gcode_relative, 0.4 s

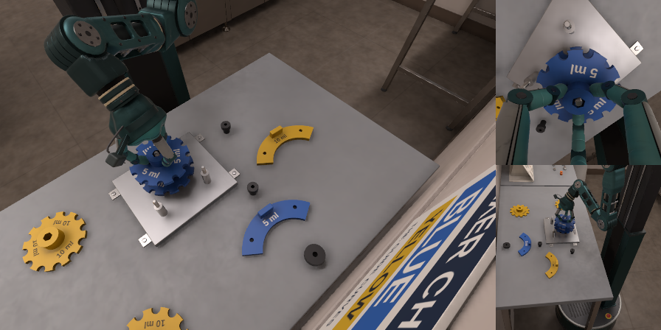R 213 -189 108, 0 0 -100, -100 -2 0, 36, tips 0 -26 151, 23 13 151, -23 13 151. Base. Camera 576 -304 575, -35 39 -85, 78 63 -3

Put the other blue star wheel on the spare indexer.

G91 G1 X0.0 Y0.0 Z-12.4 A0.0 B0.0 C0.0 S21.9
